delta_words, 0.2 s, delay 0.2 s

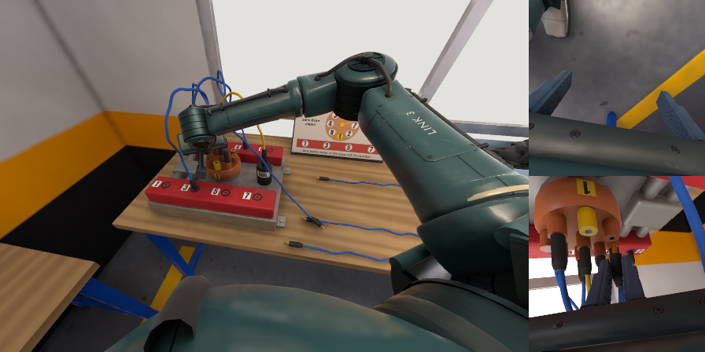R -183 313 459, -25 70 67, -94 -1 -34, 14. L -361 893 -189, 2 100 0, -94 2 -33, 110. Base. Head -20 43. Camera 1318, 0 68 73, 100 0 0

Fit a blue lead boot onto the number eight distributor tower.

R right 1 down 12 away 1 close 14 L right 0 B500500500
